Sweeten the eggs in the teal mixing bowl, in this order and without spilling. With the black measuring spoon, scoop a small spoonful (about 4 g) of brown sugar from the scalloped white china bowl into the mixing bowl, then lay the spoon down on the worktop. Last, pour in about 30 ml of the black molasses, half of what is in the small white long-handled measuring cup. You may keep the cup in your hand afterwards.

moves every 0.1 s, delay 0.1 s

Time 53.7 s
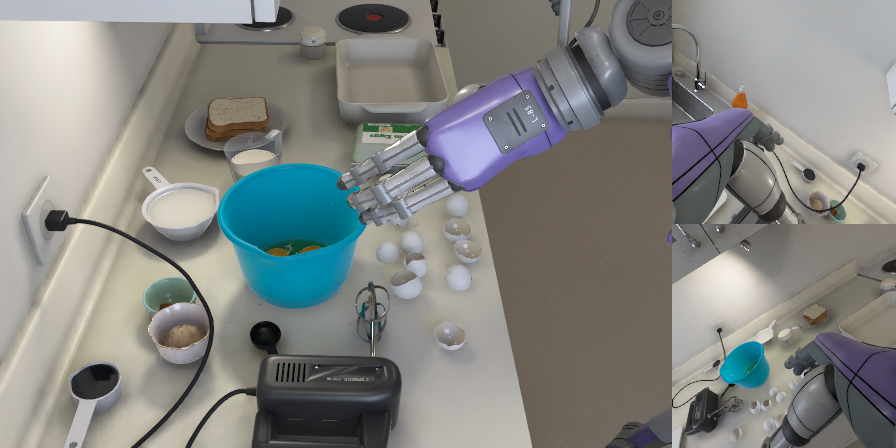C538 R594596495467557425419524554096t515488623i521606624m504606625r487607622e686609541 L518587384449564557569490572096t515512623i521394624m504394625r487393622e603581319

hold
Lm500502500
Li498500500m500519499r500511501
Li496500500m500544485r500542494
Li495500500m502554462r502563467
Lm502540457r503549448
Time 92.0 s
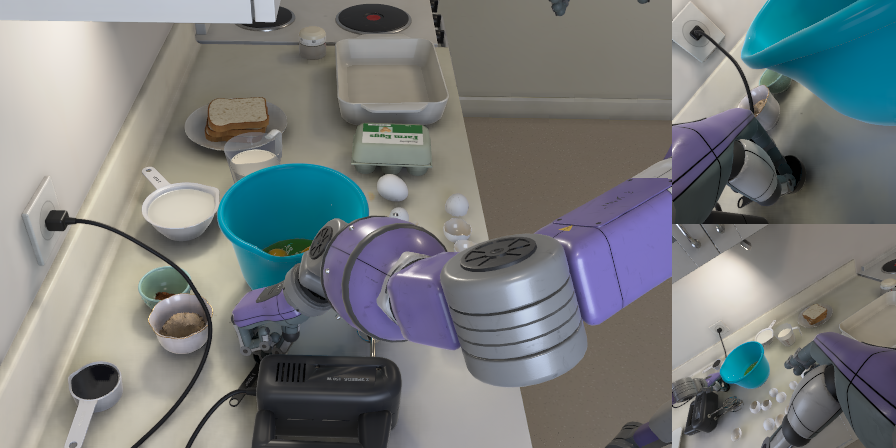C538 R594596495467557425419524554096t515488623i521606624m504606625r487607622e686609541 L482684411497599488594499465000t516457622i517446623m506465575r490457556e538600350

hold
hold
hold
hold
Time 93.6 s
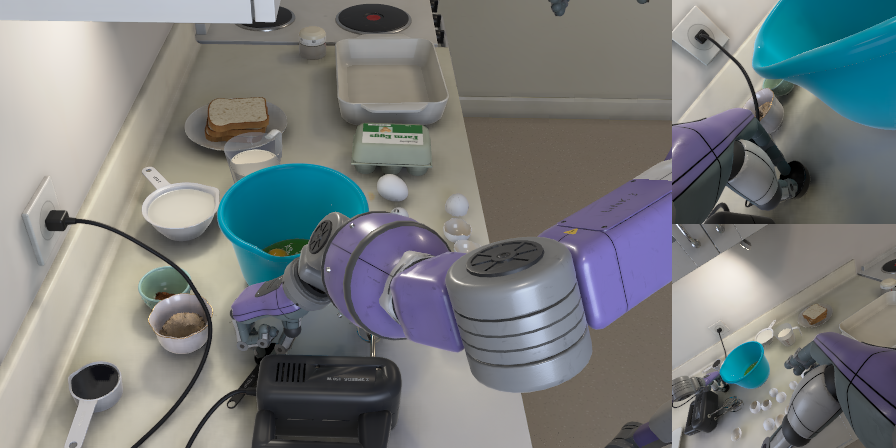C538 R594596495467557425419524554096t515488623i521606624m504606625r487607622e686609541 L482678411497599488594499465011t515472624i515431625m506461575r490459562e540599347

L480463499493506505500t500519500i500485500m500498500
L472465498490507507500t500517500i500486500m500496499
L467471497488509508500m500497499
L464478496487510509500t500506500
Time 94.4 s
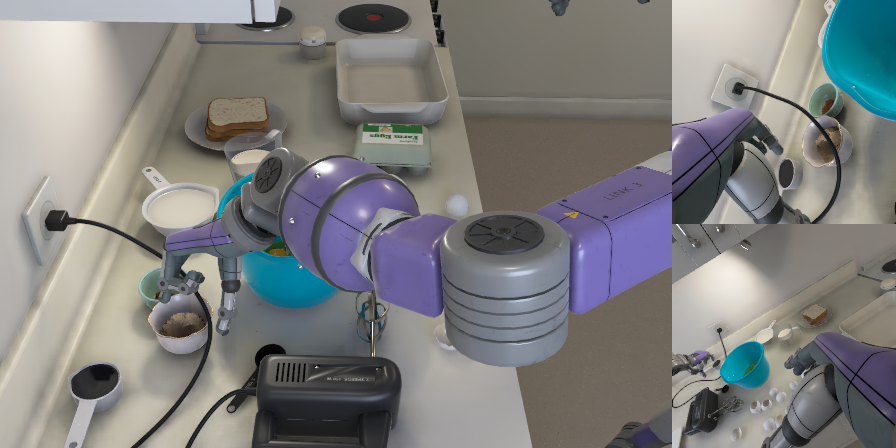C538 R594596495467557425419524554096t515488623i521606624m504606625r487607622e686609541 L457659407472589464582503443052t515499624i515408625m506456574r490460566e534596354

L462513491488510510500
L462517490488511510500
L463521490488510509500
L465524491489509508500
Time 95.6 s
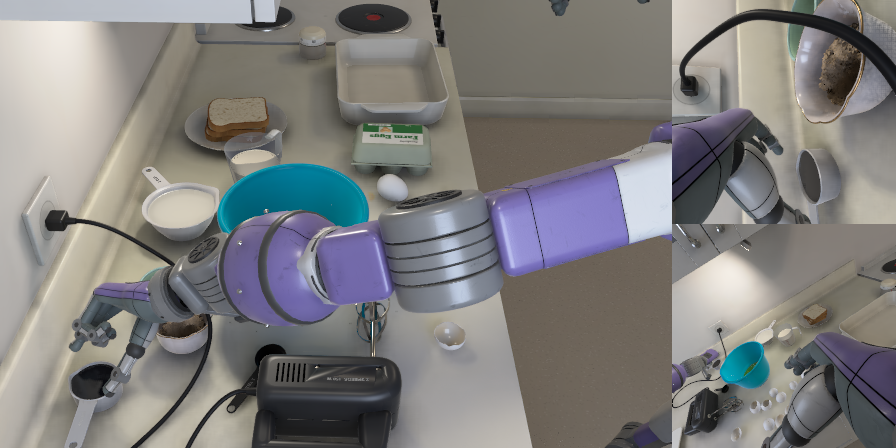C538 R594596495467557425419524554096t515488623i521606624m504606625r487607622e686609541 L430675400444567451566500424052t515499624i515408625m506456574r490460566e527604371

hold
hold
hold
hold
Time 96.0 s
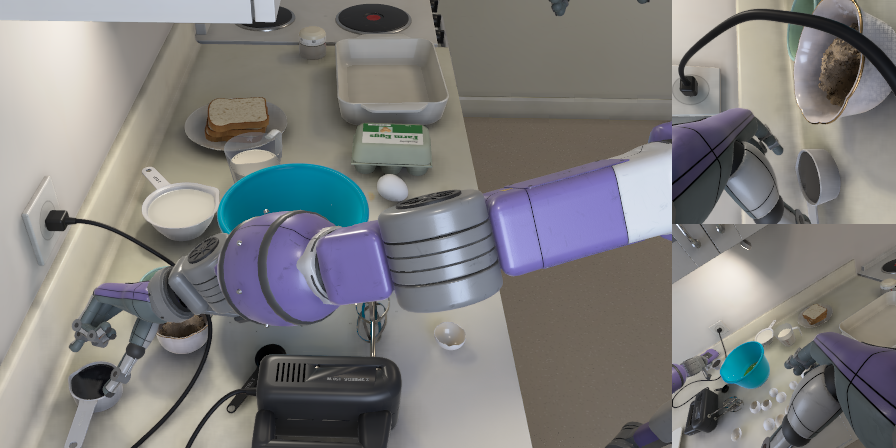C538 R594596495467557425419524554096t515488623i521606624m504606625r487607622e686609541 L430675400444567451566500424052t515499624i515408625m506456574r490460566e527604371

hold
hold
hold
hold
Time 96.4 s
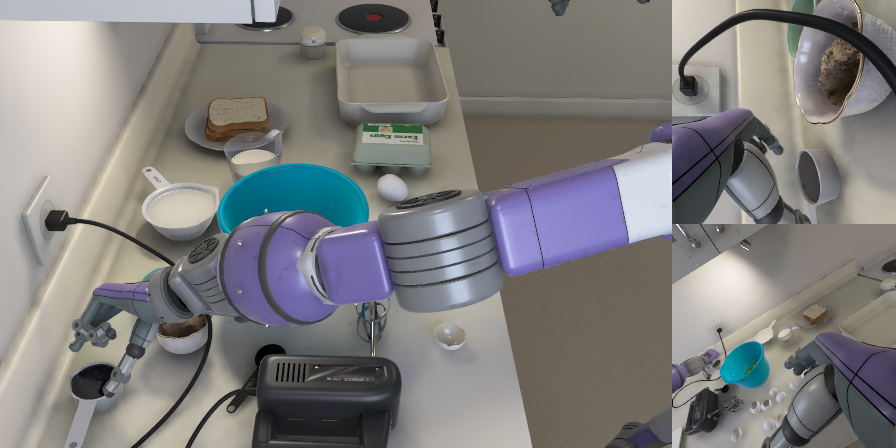C538 R594596495467557425419524554096t515488623i521606624m504606625r487607622e686609541 L430675400444567451566500425052t515499624i515408625m506456574r490460566e527604371

hold
hold
hold
hold
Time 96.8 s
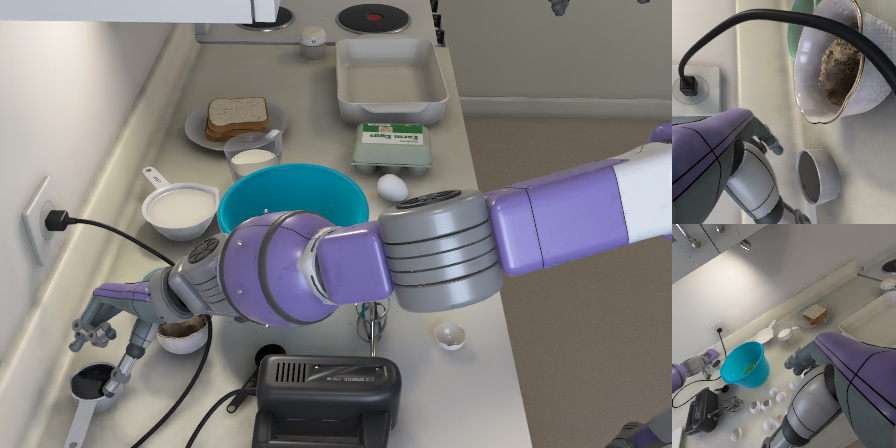C538 R594596495467557425419524554096t515488623i521606624m504606625r487607622e686609541 L430675400444567451566500425052t515499624i515408625m506456574r490460566e527604371

hold
Li500499500m500500501
Lt500503500i502495500m499499511
Lt500508500i505492500m499491532
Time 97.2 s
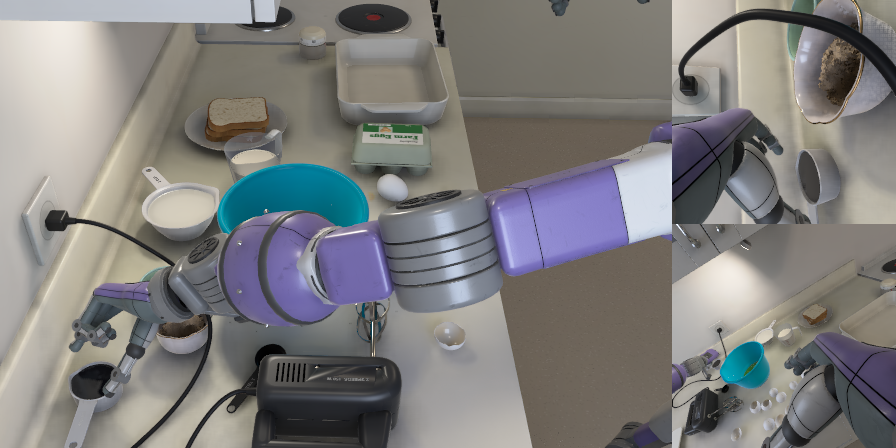C538 R594596495467557425419524554096t515488623i521606624m504606625r487607622e686609541 L430675400444567451566500425052t515499624i515407625m506456575r490460566e527604371

Lt500511499i506492500m499462546
Lt500510498i506492499m501441536
Li504494499m501457518
Lm501476501
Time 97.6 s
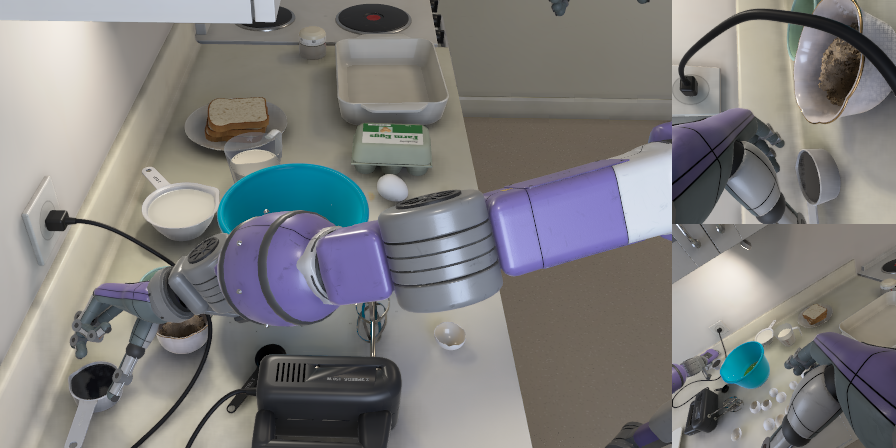C538 R594596495467557425419524554096t515488623i521606624m504606625r487607622e686609541 L430675400444567451566500425085t515510624i522397625m505421623r490460566e527604371

Lm501489499
hold
Lm500496500
hold
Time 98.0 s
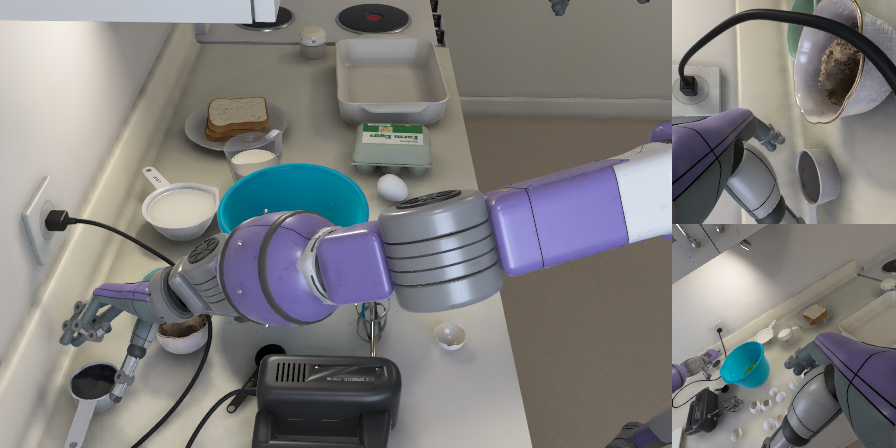C538 R594596495467557425419524554096t515488623i521606624m504606625r487607622e686609541 L430675400444567451566500425096t515512623i524395625m507394625r490460566e527604371

Lt500489502i500505501m500505500
L500502500i500511501m500511500
L500505499501500499500t500491501i500511500m500512500
L500508499t500494500i500507499m500505500
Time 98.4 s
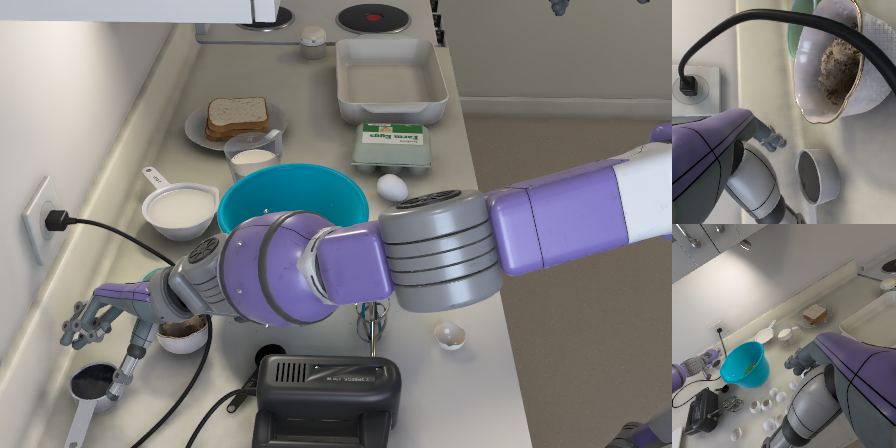C538 R594596495467557425419524554096t515488623i521606624m504606625r487607622e686609541 L430676400444567451566500425085t515503624i523405627m506402625r490460566e527604372

L500510499501500498500t500496500i500500499m500505500
L500511500501500498500t500497500i500499500m500503500
L500511500501500499500t500494501i500503500m500505500r500499498
L500512500t500499500i500501500m500501500r500499500
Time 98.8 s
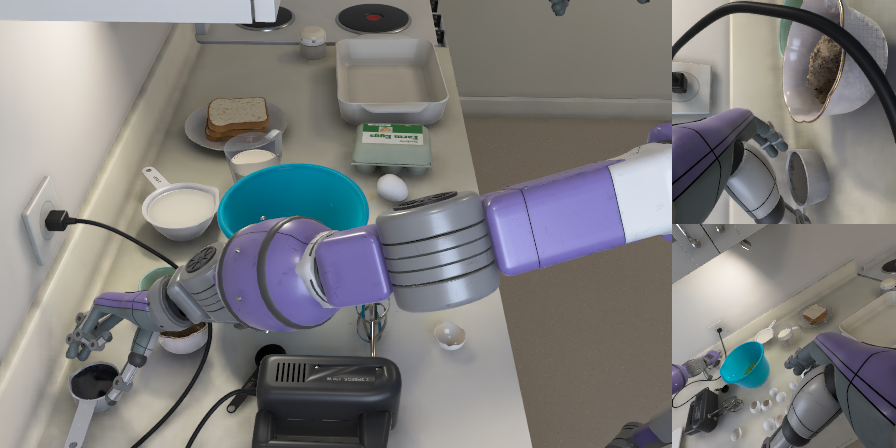C538 R594596495467557425419524554096t515488623i521606624m504606625r487607622e686609541 L430679400446569452566499425076t515498624i523407625m506408625r490460566e526606373

L500510500t500501500
L500507500r500500501
L500504500
hold
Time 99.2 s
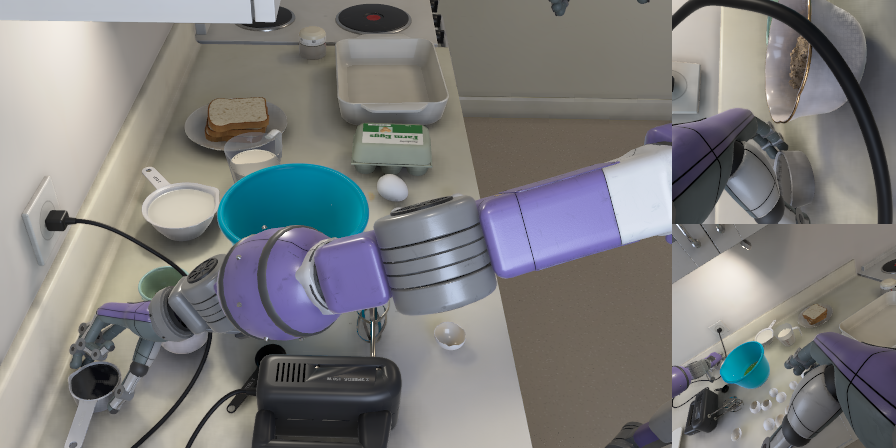C538 R594596495467557425419524554096t515488623i521606624m504606625r487607622e686609541 L430683400446569453566500424073t515497625i523409625m506409625r490459566e526608375

hold
hold
hold
Lt500497500i500503500m500504500
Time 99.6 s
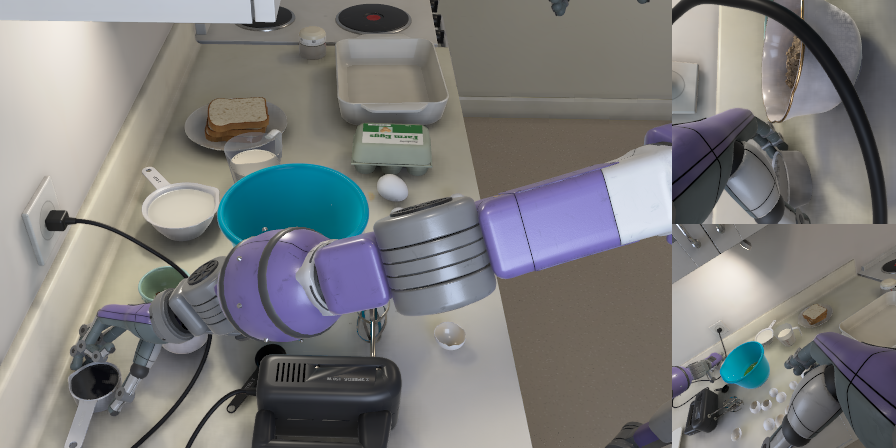C538 R594596495467557425419524554096t515488623i521606624m504606625r487607622e686609541 L430684400446569453566500424074t515498625i523409625m506409625r490459566e526609375

Lt500496500i500504500m500505500
Lt500496500i500505500m500505500
Lt500496500i500505500m500505500
Lt500496500i500505500m500505500
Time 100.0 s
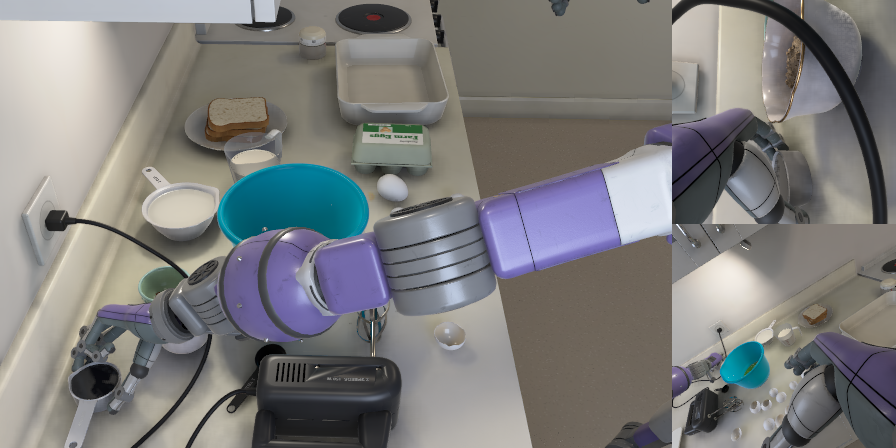C538 R594596495467557425419524554096t515488623i521606624m504606625r487607622e686609541 L430684400446569453566500424065t515494625i523413625m506414625r490459566e526609375

Lt500496500i500505500m500505500
Lt500496500i500505500m500505500
Lt500501500i500505500m500499500
Li500505500m500499500
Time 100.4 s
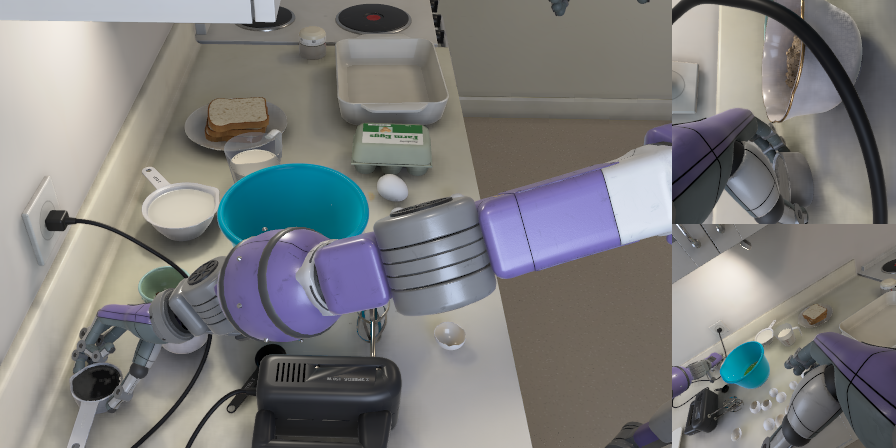C538 R594596495467557425419524554096t515488623i521606624m504606625r487607622e686609541 L430684400446569453566500424058t515491625i523419625m506418625r490459566e526609375

Lt500496500i500501500m500502500
Lt500489499i500501499m500505499r500500498
Lt501485499i500503499m500507499r500500497
Lt500488500i500505500m500506499r500500497
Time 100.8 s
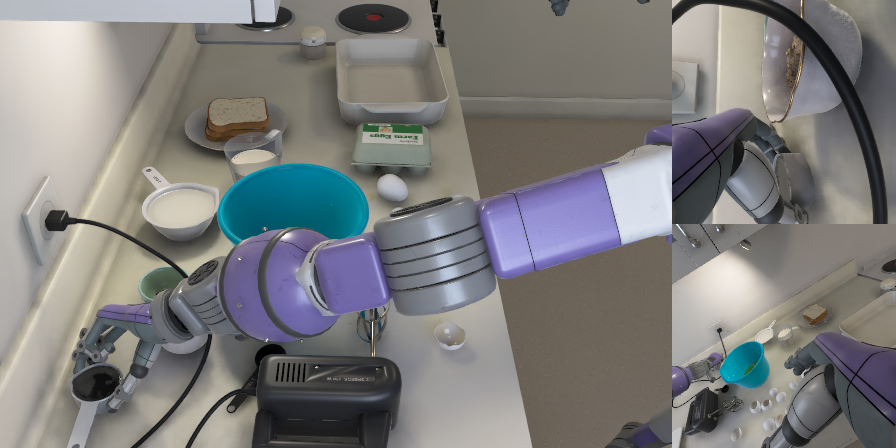C538 R594596495467557425419524554096t515488623i521606624m504606625r487607622e686609541 L430684400446569453566500424057t515491624i524420625m506418625r490459565e526609375

Lt500488499i500507500m500507499r500500497
Lr500500497
Lr500500497
hold
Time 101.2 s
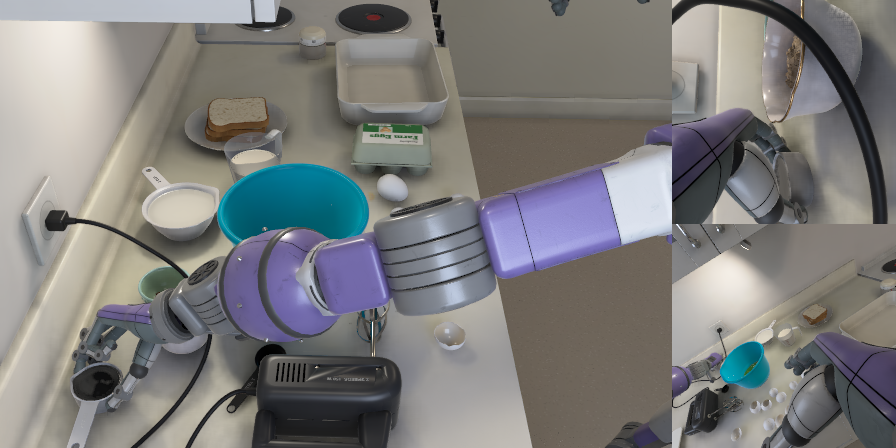C538 R594596495467557425419524554096t515488623i521606624m504606625r487607622e686609541 L430684400446569453566500424056t515490624i524420625m506418625r490459561e526609375

Lr500499497
hold
hold
Lr500499498
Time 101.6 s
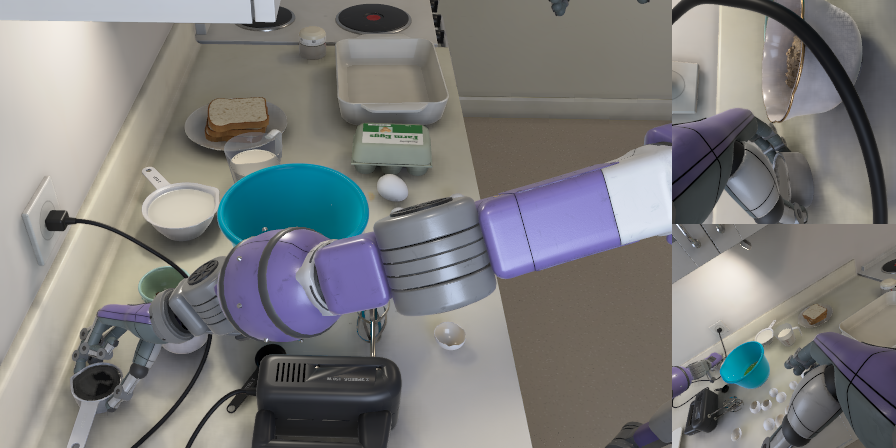C538 R594596495467557425419524554096t515488623i521606624m504606625r487607622e686609541 L430684400446569453566500424056t515490624i524420625m507418625r490459558e526609375

hold
hold
hold
hold
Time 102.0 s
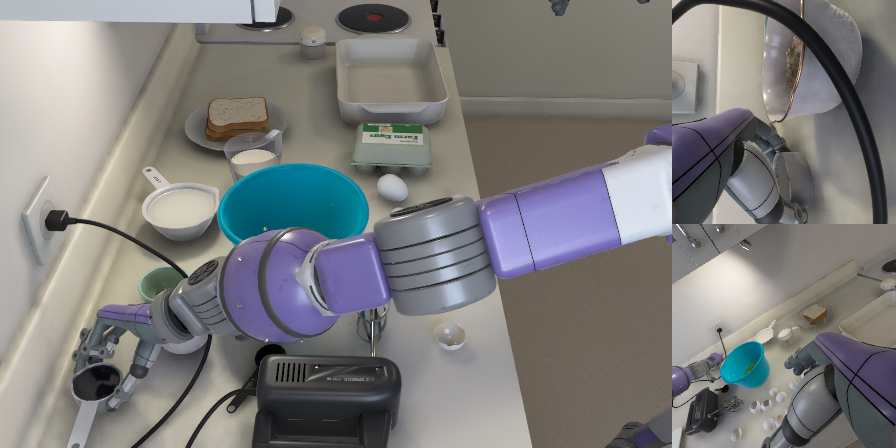C538 R594596495467557425419524554096t515488623i521606624m504606625r487607622e686609541 L430684400446569453566500424056t515490624i524420625m507418625r490458556e526609375

hold
hold
hold
hold
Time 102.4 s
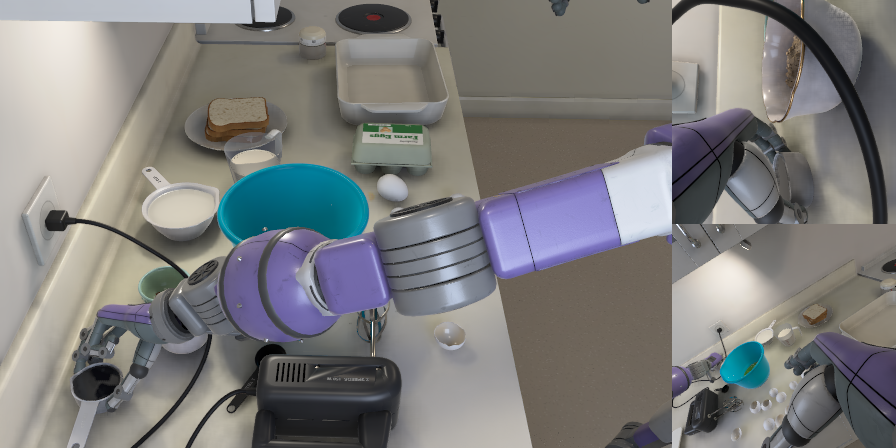C538 R594596495467557425419524554096t515488623i521606624m504606625r487607622e686609541 L430684400446569453566500424056t515490624i524420625m507418625r490458556e526609375

hold
hold
hold
hold
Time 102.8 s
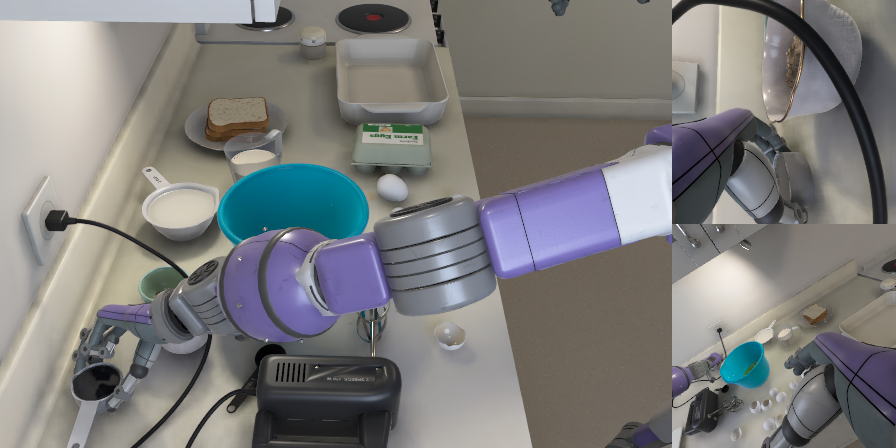C538 R594596495467557425419524554096t515488623i521606624m504606625r487607622e686609541 L430684400446569453566500424056t515490624i524420625m507418625r490458556e526609375

hold
hold
hold
hold
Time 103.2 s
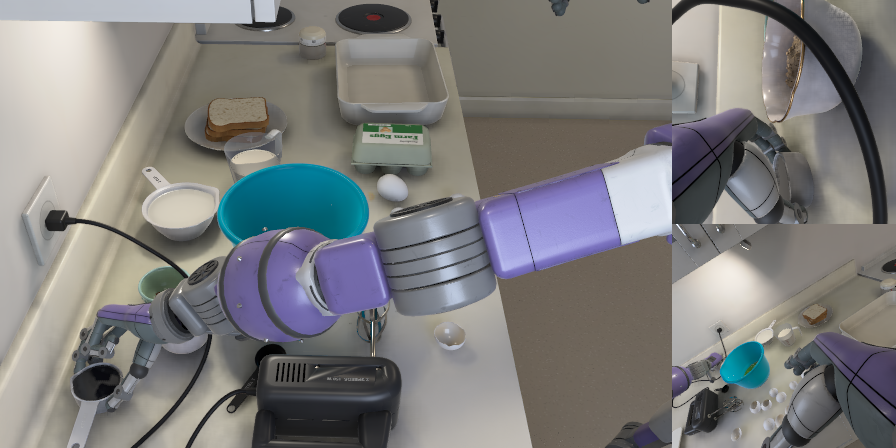C538 R594596495467557425419524554096t515488623i521606624m504606625r487607622e686609541 L430684400446569453566500424056t515490624i524420625m507418625r490458556e526609375

hold
hold
hold
hold
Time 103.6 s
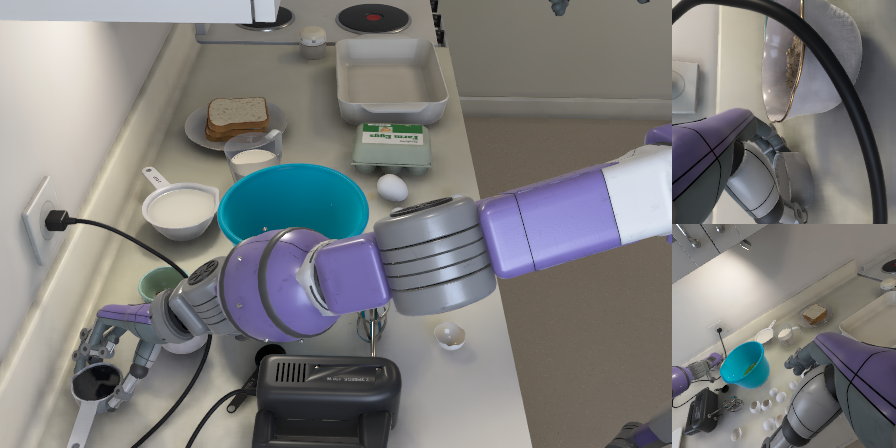C538 R594596495467557425419524554096t515488623i521606624m504606625r487607622e686609541 L430684400446569453566500424056t515490624i524420625m507418625r490458556e526609375

hold
hold
hold
hold
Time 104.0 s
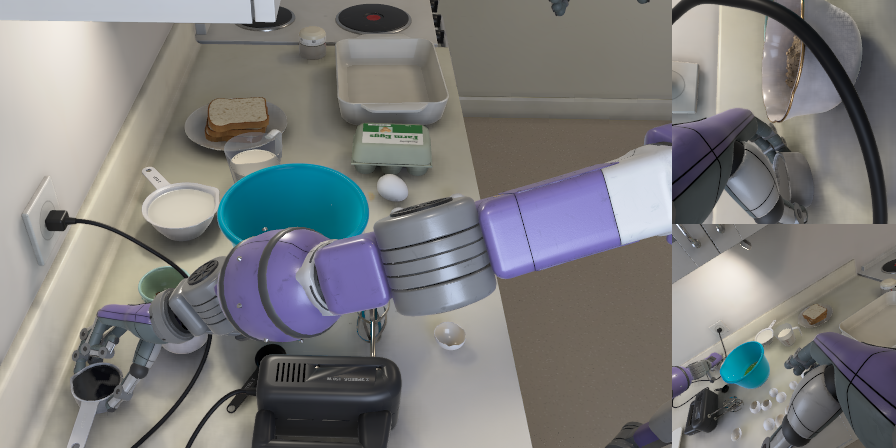C538 R594596495467557425419524554096t515488623i521606624m504606625r487607622e686609541 L430684400446569453566500424056t515490624i524420625m507418625r490458556e526609375

hold
hold
hold
hold
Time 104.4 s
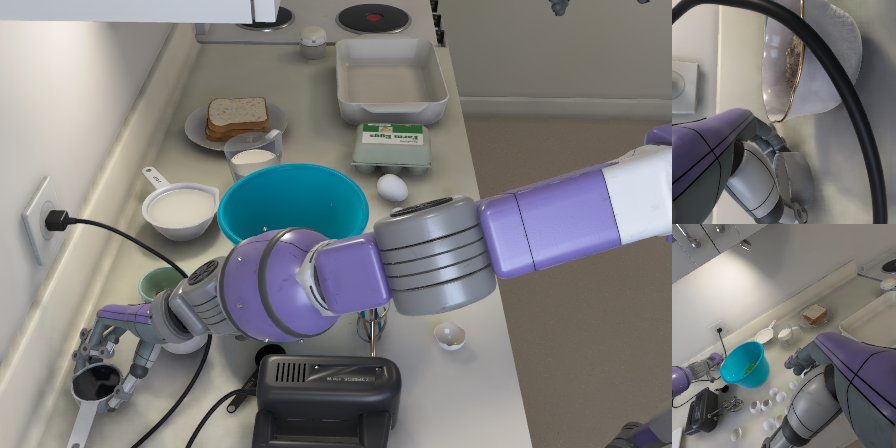C538 R594596495467557425419524554096t515488623i521606624m504606625r487607622e686609541 L430684400446569453566500424056t515490624i524420625m507418625r490458556e526609375

hold
hold
hold
hold
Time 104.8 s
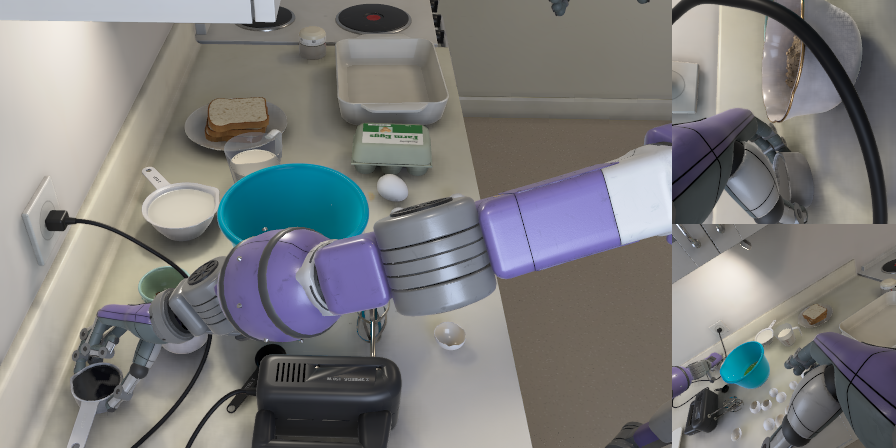C538 R594596495467557425419524554096t515488623i521606624m504606625r487607622e686609541 L430684400446569453566500424056t515490624i524420625m507418625r490458556e526609375

hold
hold
hold
hold
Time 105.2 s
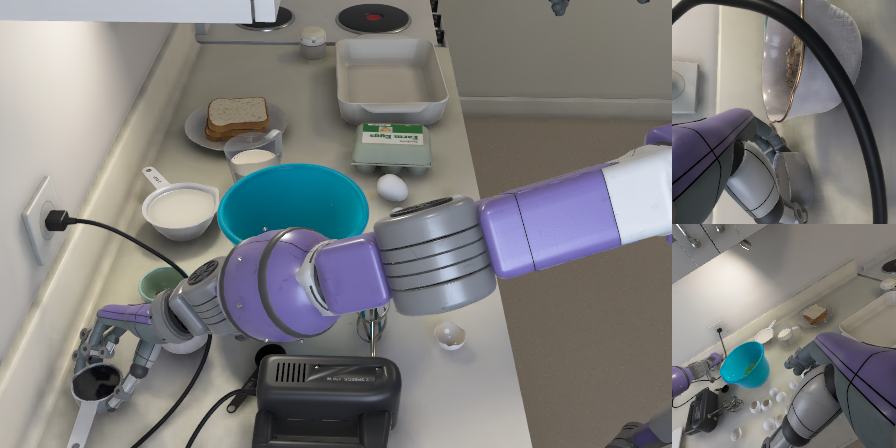C538 R594596495467557425419524554096t515488623i521606624m504606625r487607622e686609541 L430684400446569453566500424056t515490624i524420625m507418625r490458556e526609375

L500499500
L500497500
L500494500
L501491500
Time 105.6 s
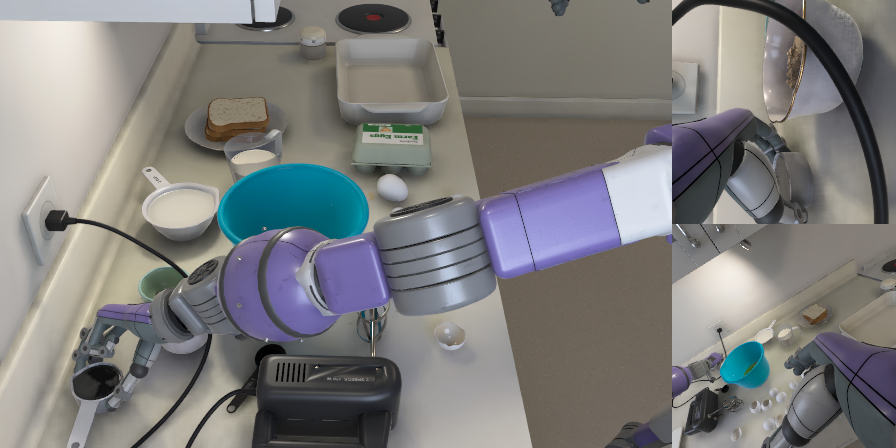C538 R594596495467557425419524554096t515488623i521606624m504606625r487607622e686609541 L430683400446569453566500424056t515490624i524420625m507418625r490458556e526608374

L503487501
L506484503500499500500
L510479505
L515475507500498500500
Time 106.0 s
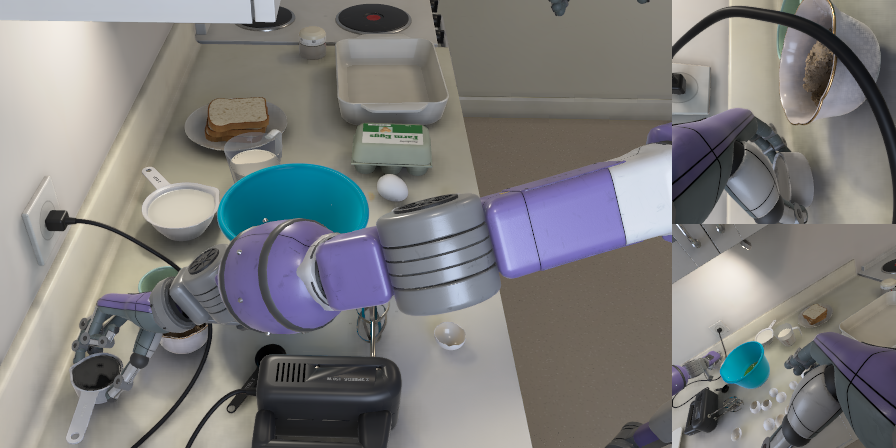C538 R594596495467557425419524554096t515488623i521606624m504606625r487607622e686609541 L431678401446569452566500425056t515490624i524420625m507418625r490458556e527605372

L519472508500498500500
L523470510500498500500
L526470512500498499500
L529470515500497499500e507488485
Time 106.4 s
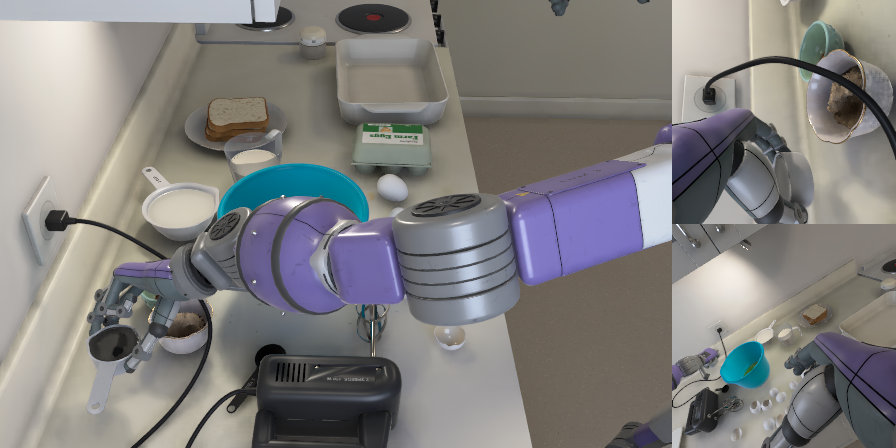C538 R594596495467557425419524554096t515488623i521606624m504606625r487607622e686609541 L440666404447569451568500427056t515490624i524420625m507418625r490458556e530599362

L530471518500497500500e505489490
L529474521500497500500
L527477524500496500500
L527480528500496500500
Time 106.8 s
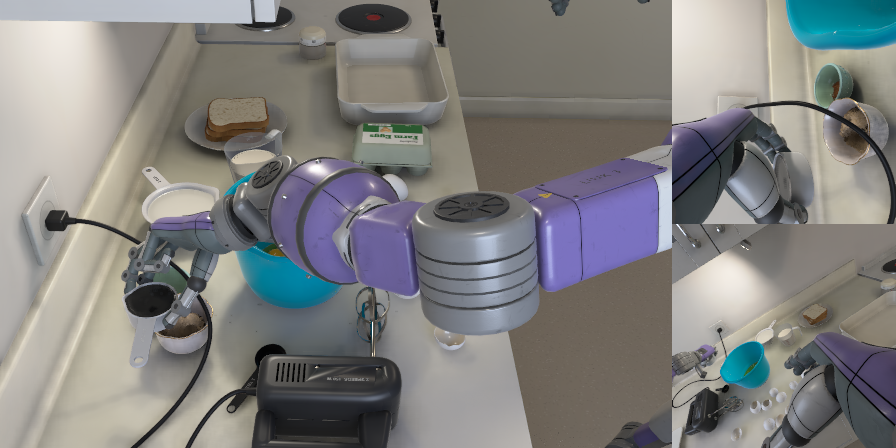C538 R594595495467557425419524554096t515488623i521606624m504606625r487607622e686609541 L450656410449569450570500429056t515490624i524420625m507418625r490458556e532596359

L525482532500497500500
L524484535500497499500t501487499i499506499r500499500
L524486537499496499500
L524487537500496500500
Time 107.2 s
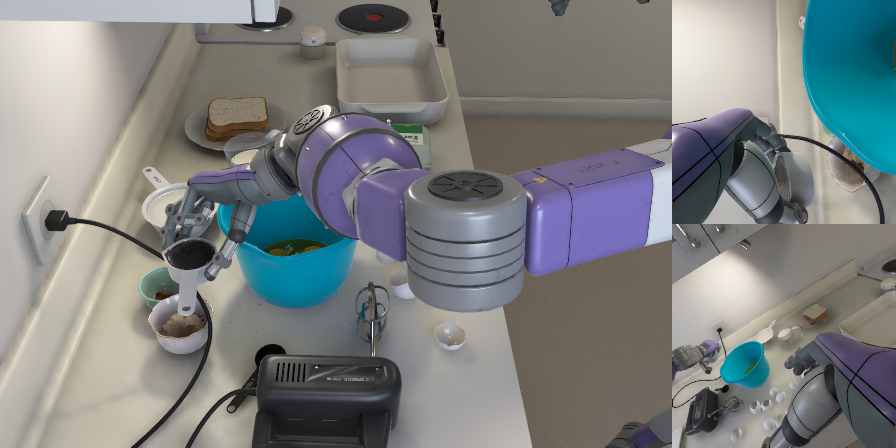C538 R594596495467557425419524554096t515488623i521606624m504606625r487607622e686609541 L462647425452570447574500433056t516490624i524420625m507419625r490457556e528593367

L525490537500497500500e490490532
L526492537500498500500e491490534
L528493537500498500500
L529495536500498500500
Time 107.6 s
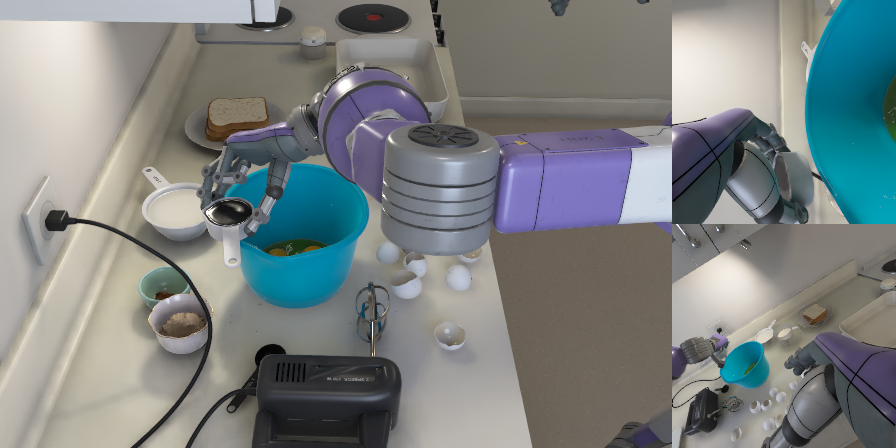C538 R594596495467557425419524554096t515488623i521606624m504606625r487607622e686609541 L473643440454570445577500436056t516490624i524420625m507419625r490457556e524589381

L529498534
L529501533
L527503529
L524503525
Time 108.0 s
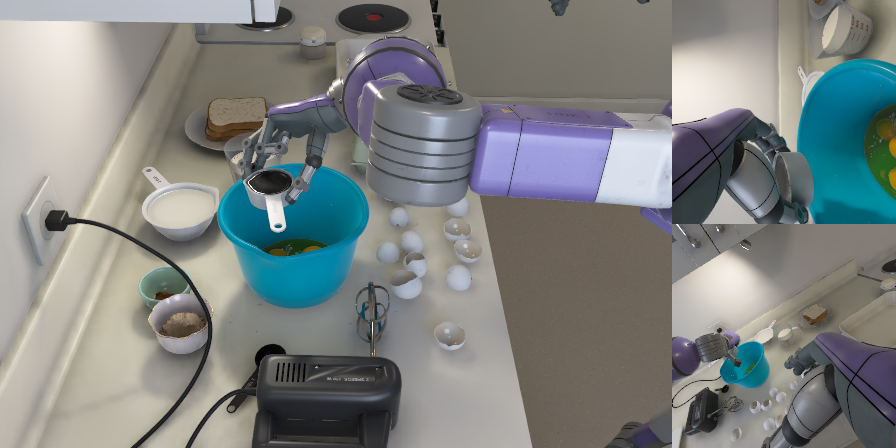C538 R594596495467557425419524554096t515488623i521606624m504606625r487607622e686609541 L484643452455570444578500437056t516490624i524420625m507419625r490457556e523588391

L521502521
L516502516
L511501511
L507501507
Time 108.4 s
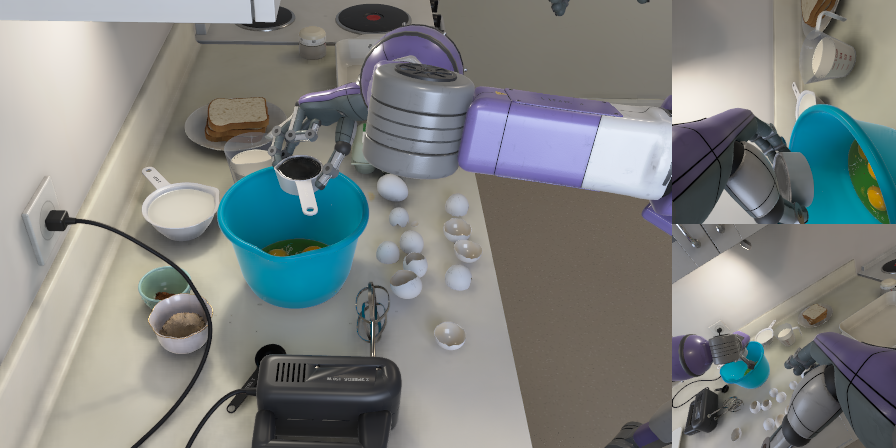C538 R594596495467557425419524554096t515488623i521606624m504606625r487607622e686609541 L493644461455569444578500437056t516490624i524420625m507419625r490457556e523589401

hold
hold
hold
hold
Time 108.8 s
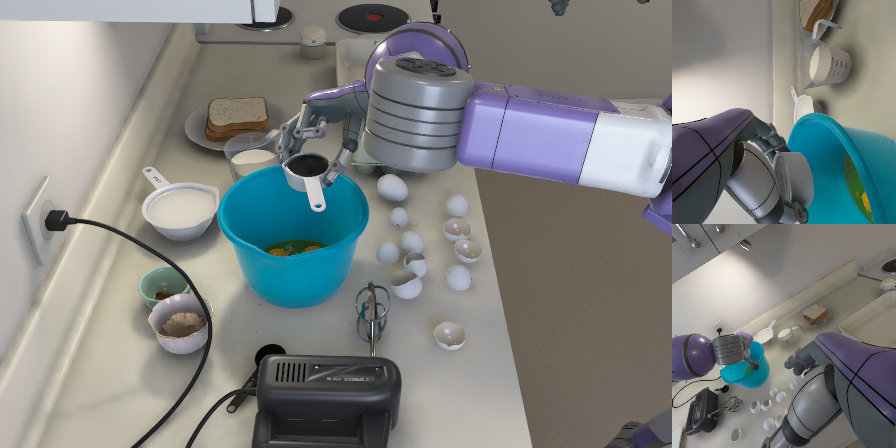C538 R594596495467557425419524554096t515488623i521606624m504606625r487607622e686609541 L494644463455570444578500437056t516490624i524420625m507419625r490457556e523589403

hold
hold
Lt499487499
hold
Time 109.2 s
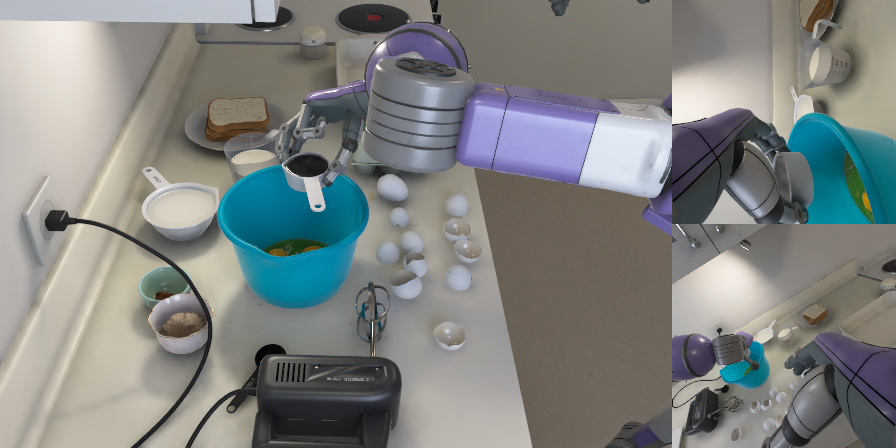C538 R594596495467557425419524554096t515488623i521606624m504606625r487607622e686609541 L494644463455570444578500437056t516490624i524420625m507419625r490457556e523589403

hold
hold
hold
hold
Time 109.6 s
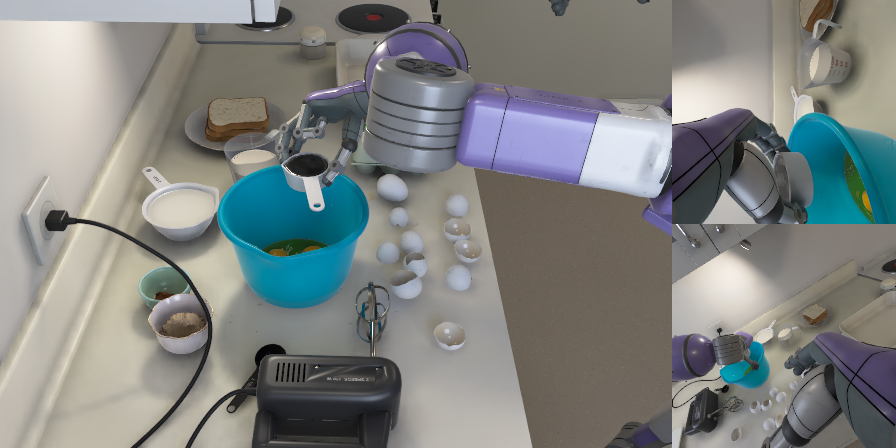C538 R594596495467557425419524554096t515488623i521606624m504606625r487607622e686609541 L494644463455570444578500437056t515490624i524420625m507419625r490457556e523589403

hold
hold
hold
hold
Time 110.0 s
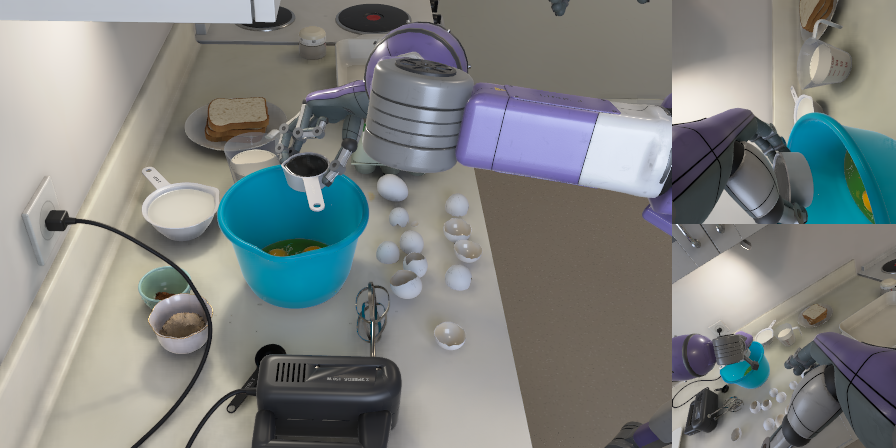C538 R594596495467557425419524554096t515488623i521606624m504606625r487607622e686609541 L494644463455570444578500437056t515490624i524420625m507419625r490457556e523589403

hold
hold
hold
hold
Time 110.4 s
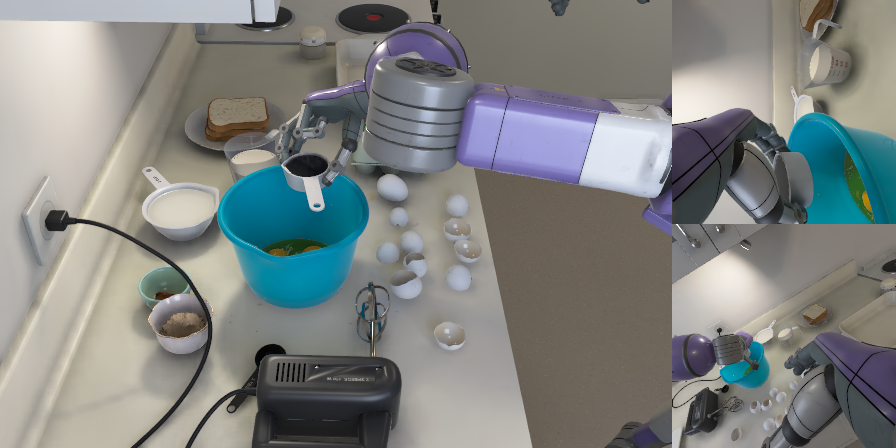C538 R594596495467557425419524554096t515488623i521606624m504606625r487607622e686609541 L494644463455570444578500437056t515490624i524420625m507419625r490457556e523589403

hold
hold
hold
hold
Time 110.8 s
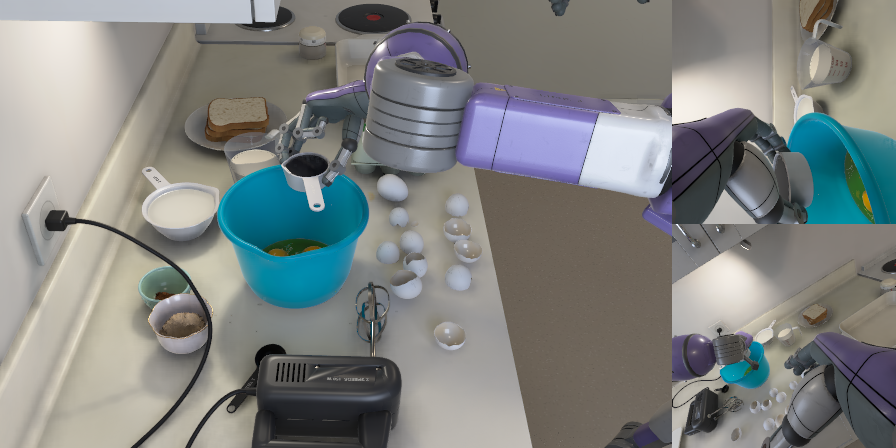C538 R594596495467557425419524554096t515488623i521606624m504606625r487607622e686609541 L494644463455570444578500437056t515490624i524420625m507419625r490457556e523589403

hold
hold
hold
hold
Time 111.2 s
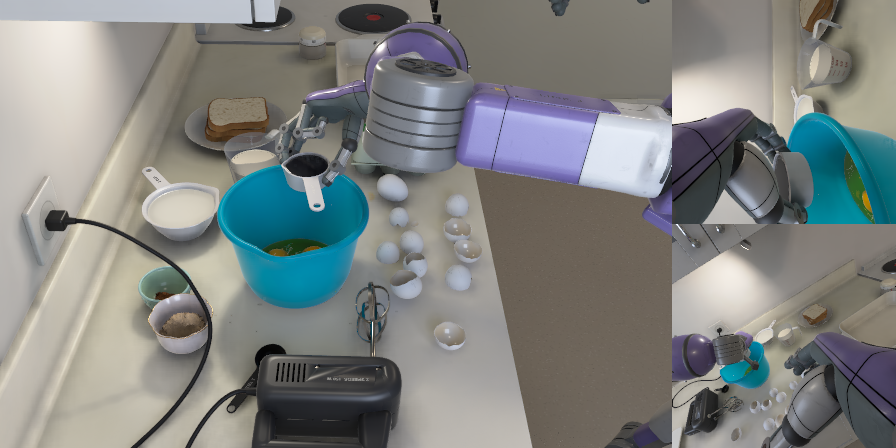C538 R594596495467557425419524554096t515488623i521606624m504606625r487607622e686609541 L494644463455570444578500437056t515490624i524420625m507419625r490457556e523589403

hold
hold
hold
hold
